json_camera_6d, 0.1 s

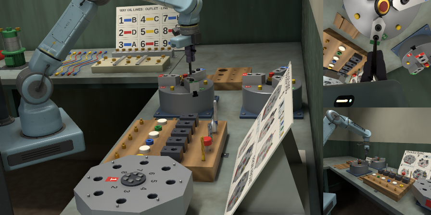R 105 -174 1638, 9 93 35, 74 -30 60, 7. Base. Camera 622, -9 -93 -35
{"arm": {"position": [0.105, -0.174, 1.638], "rotation": [-0.662, -0.203, 0.721, 0.744, -0.296, 0.599], "gripper": 0.007}, "base": [0.000, 0.000, 0.000]}

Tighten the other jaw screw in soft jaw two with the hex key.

{"arm": {"position": [0.104, -0.182, 1.637], "rotation": [-0.914, -0.060, 0.401, 0.395, -0.354, 0.848], "gripper": 0.000}, "base": [0.000, 0.000, 0.000]}
